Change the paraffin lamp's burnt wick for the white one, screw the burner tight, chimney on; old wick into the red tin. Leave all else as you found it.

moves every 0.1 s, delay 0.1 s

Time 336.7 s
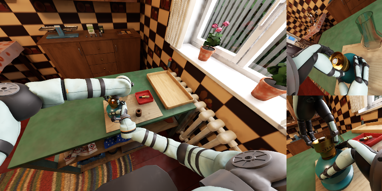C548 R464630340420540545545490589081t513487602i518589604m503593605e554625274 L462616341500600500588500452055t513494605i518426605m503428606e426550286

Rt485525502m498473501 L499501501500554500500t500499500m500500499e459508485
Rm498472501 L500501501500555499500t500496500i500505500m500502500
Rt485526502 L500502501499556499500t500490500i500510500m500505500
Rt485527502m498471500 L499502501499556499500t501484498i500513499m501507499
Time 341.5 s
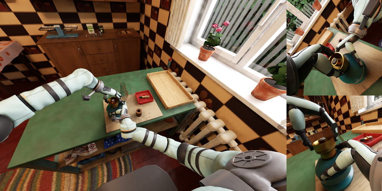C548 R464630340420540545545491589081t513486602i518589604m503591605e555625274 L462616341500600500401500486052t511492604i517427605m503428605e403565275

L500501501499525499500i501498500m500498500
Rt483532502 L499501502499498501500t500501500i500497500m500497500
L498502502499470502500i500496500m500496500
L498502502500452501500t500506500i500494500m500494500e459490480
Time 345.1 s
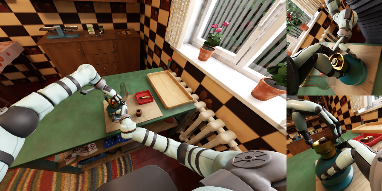C547 R464630340420540545545491589081t513487602i518589604m503591605e554625275 L462616341500600500400500509057t512496604i518426605m503426605e412567280

L497501502500448501500t501506500i500495500m500495500
L498501501500445500500t501505500
Rt486532502 L499501501500446499500
L499501501501450499500
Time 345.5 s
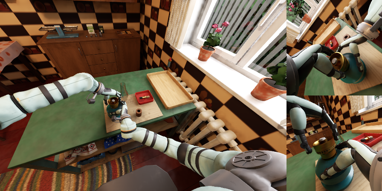C547 R464630341420540545545490589081t513487602i518589604m503591605e555625275 L462616341498600499418498443066t512500604i518421606m503421605e400561274

Rt486531502 L499502500500451499500e502483503
L499501501501448499500e509499507
Rt486530502 L499500503501445500500
L499500503501445500500
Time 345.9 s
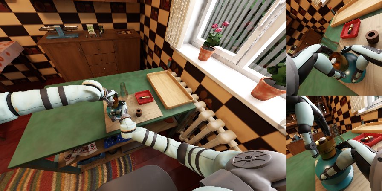C547 R464630341420540545545490589081t513487602i518589604m503591605e555624275 L463616341500600498482498402067t513501604i518421605m503421605e399554274

Rt485529502 L499500503501445501500
L499501502500445502500
Rt485528502 L499501502500445502500t500495500i500504500m500505500
Rt485527502 L498501502500445502500e556486519
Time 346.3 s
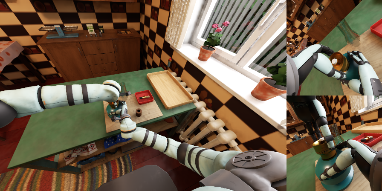C548 R464630340420540545545490589081t513486602i518589604m503591605e555625275 L463616341501600499561499420067t513501604i518421605m503421605e412553282

L499500501500455501500t500495500i500504500m500505500
Rt485526502 L499499501500477501500t500495500i500504500m500505500
Lt500495500i500504500m500505500
Rt485525502 Lt500495500i500504500m500505500
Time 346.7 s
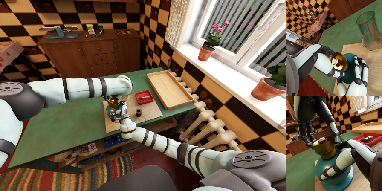C547 R464630341420540545545490589081t513486602i518589604m503590605e554625275 L462616341501600500592500461055t513494604i518426605m503427605e427550287

Rt485524502 Lt500497500i500501500m500501500
Rt485523502 L499502501499510500500t500491500i500505500m500502500
L499502501499532500500t500484499i500509500m500504499
Rt484522502 L498502501500549499500t500483499i500511500m501506499
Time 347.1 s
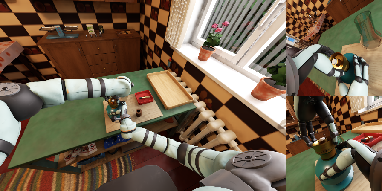C547 R464630341420540545545490589081t513486602i518589604m503590605e554625275 L462616341500600499581500442052t513492605i518427605m503428605e422550285

Rt484521502 L498502501500555499500t501483498i499512499m501508499
L498502501500555499500
Rt484520501m499466497 L499502501500555499500
Rt484520502 L499502501500556499500e471503482
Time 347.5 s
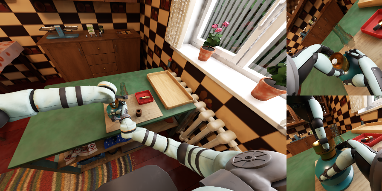C547 R464630341420540545545490589081t513485601i518589604m503590605e555625275 L463616341500600499523499403051t513492605i517427605m503428605e408555279

L499502500499555499500
Rt484519501 L498502500499553498500
L498502501500550498500
Rt484519502m499468498 L498501502500549499500e503523500
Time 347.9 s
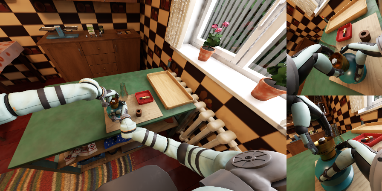C547 R464630341420540545545490589081t513484601i518589604m504589605e555625275 L462616341499600500438499422051t512491604i517427605m503428605e397557272

Rt483519501 L498501502499551499500
Rt484519502 L498501502499554498500t501488499i500509500m500506499
L499501501500555498500t500496500i500503500m500502500
Rt485519502 L499501501500552499500t499500500i500499500m500499500
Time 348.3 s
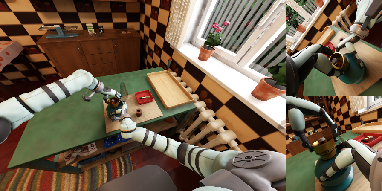C548 R464630340420540545545490589081t513483600i518589604m504588605e555625274 L462616340500600499402500480052t513492604i517427605m503428605e402566274

Rt485520503 L499501501500532500500t500501500i500498500m500498500
Rm498469498 L499501502500507501500t500501500i500498500m500498500
L498501502500478501500t500501500i500497500m500497500
Rt485520503m498470499 L498502502500455501500t500505500i500495500m500494500
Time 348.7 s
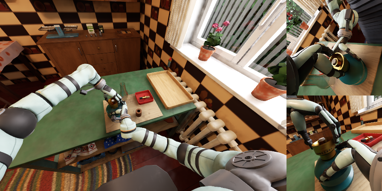C548 R464630340420540545545490589081t513483601i518589604m504588605e554625274 L462616340500600500401500512057t512495604i517425605m503426605e414567280

L497502501500446501500t501507500e461485480
Rt485521503 L498501501500445500500t501505500m501497500
Rt486521503m498470499 L499501501500447499500
L499501500501449499500
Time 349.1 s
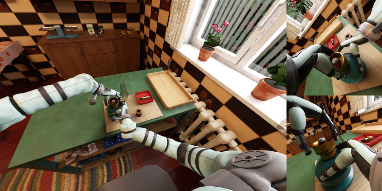C547 R464630341420540545545490589081t513484601i518589604m504589605e555625275 L462617341498600499422498438067t513501604i517421605m503421605e399562273

Rt487520503m499470499 L499501501501449499500
Rt488520504 L499500502501448499500
Rm498471499 L499500503501447500500
Rt488520504m498471499 L499500503501445501500
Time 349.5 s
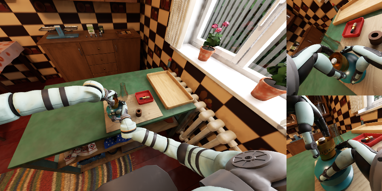C547 R464630341420540545545490589081t514484601i518589604m504589605e555625275 L462617341501600498488498401067t513501604i517421605m504421605e399555274

Rt489520504 L499500502501445501500
Rt489521504 L499500501501445501500t500498500i500501500m500501500
L499500501500445502500t500495500i500505500m500505500e553487522
L498501502499445502500t500495500
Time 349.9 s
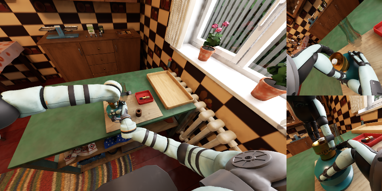C547 R464630341420540545545490589081t514484601i518589604m504589605e555624275 L462617341502600500565499424066t513500604i517421605m504422605e413553282

Rt489521504m497472499 L499500502500461502500t500495500i500505500m500505500
Rt488522504 Lt500495500i500505500m500505500
L498500501500513500500t500495500i500505500m500505500
L498502501499539499500t500499500i501500500m500505500
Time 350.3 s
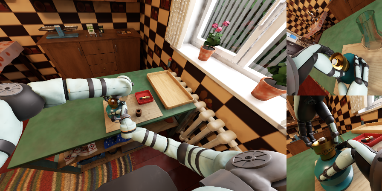C548 R464630340420540545545490589081t514484601i518589604m504589605e554624274 L462616341500600500590500457054t513494604i517427605m504428606e427550286

L498502501500552499500t500495500i500503500m500501499
Rt488523504 L498501501500555499500t500489500i500508500m500503499
L499501501500556500500t500482499i500512500m500505499e462507481
Rm498473499 L499502501500556499500
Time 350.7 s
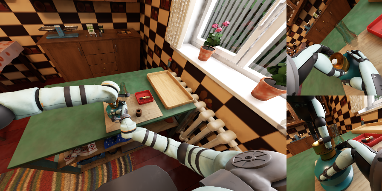C548 R464630341420540545545490589081t514484601i518589604m503589605e555624275 L463616341499600499526499403052t513493605i518428605m503428605e406555279

L498502501500555499500t500483498i500512499m500507499
L498502501500554499500
Rt489524504 L498502501499552498500i499513499
L498502502499549498500
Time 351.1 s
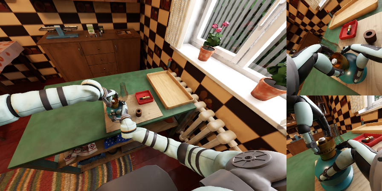C547 R464630341420540545545490589081t514484601i518589604m503589605e555624275 L463616341499600499456499410051t512492605i518428605m503428605e398556273

L498501503500549499500
Rm498473500 L498501503500552499500
Rt488524504 L498501502499555498500t501490500i500508500m501504500
L499501502499556498500t499498500i500501500m500501500
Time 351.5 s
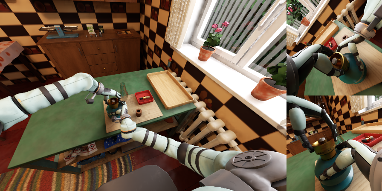C547 R464630341420540545545490589081t514485602i518589604m504590605e555624275 L462616341499600500406499466051t513492605i517428605m503429605e400563274

L500501502500547499500t499501500i500499500m500499500
Rm498473500 L500501502500524500500t499501500i500498500m500498500
L499501502499498500500t499501500i500498500m500497500
L498501502499470500500t499501500i500497500m500497500e471495488
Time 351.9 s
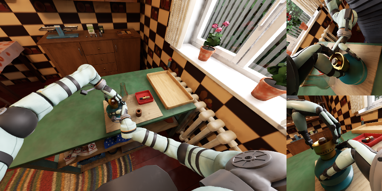C548 R464630340420540545545490589081t514485601i518589604m504590605e555625275 L462616341500600500401500517056t513495605i517426605m503427605e415567281

L497501502500452501500t500506500i500494500m500494500
L497502501500446501500t501506500i500496500
L499501501500445500500t501504500
L500501501501448499500
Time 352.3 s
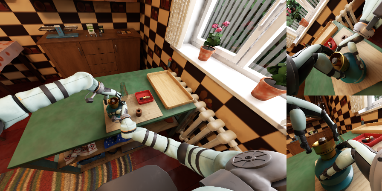C548 R464630340420540545545490589081t514485602i518589604m504590605e555625275 L462616341498600499419498441067t512501605i517421605m503421605e399559273

Rm497473499 L499501500501451498500e499475501
L499501501500450499500e506496504
L499501502500447500500
L498501503501444500500
